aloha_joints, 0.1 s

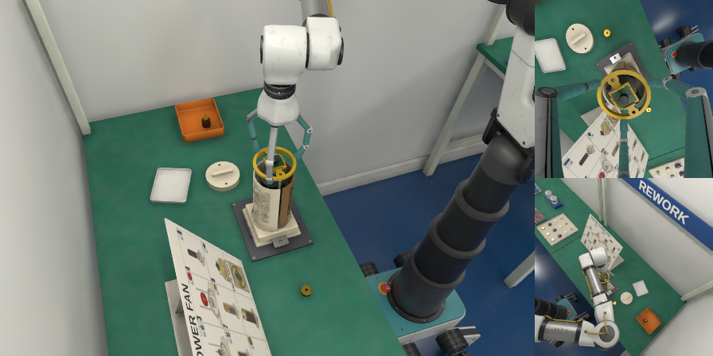R joints 79 51 -90 124 79 -87 -49, 482 -169 255, 1 0 -100, -54 84 0, 92, tips 0 -52 199, 47 26 199, -45 26 200. Torso joints 534. Base. Camera 701 428 979, -20 -60 -78, -96 29 3
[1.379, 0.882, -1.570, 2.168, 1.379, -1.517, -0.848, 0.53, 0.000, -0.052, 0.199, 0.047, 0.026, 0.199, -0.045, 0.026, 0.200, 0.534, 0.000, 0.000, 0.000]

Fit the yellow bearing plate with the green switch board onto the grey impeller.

[1.367, 0.881, -1.576, 2.164, 1.364, -1.507, -0.850, 0.44, 0.000, -0.041, 0.198, 0.032, 0.016, 0.198, -0.031, 0.016, 0.198, 0.534, 0.000, 0.000, 0.000]
